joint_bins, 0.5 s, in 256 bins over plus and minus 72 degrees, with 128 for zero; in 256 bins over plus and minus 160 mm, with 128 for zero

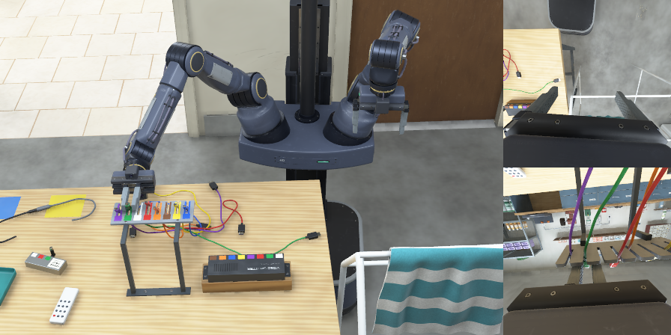R joints 18 38 -16 78 -55 -47 36, 713 -442 216, 99 11 4, -11 99 0, 15. L joints -18 26 -1 53 -20 107 13, 494 196 321, 0 0 -100, 0 100 0, 110. Torso joints 453. Base. Camera 1966 28 1390, -77 -9 -63, -9 100 -3

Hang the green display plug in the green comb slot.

132 112 126 152 125 118 123 128 128 128 128 128 128 128 128 255 128 128 128 128
